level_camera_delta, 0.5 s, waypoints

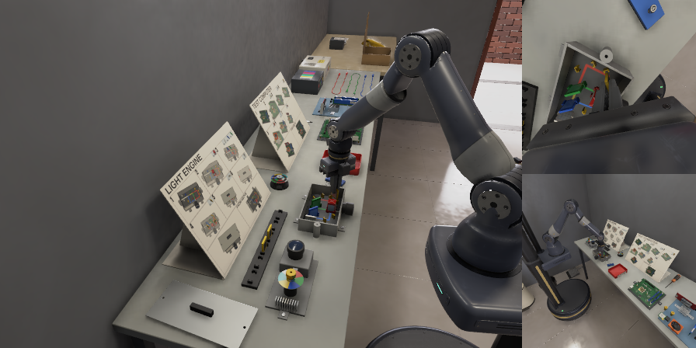R 236 714 1038, -1 100 0, 89 1 46, 4. Base. Camera 771, -1 53 85, 100 2 0

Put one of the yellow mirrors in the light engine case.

R499512501500500500496 B500500500
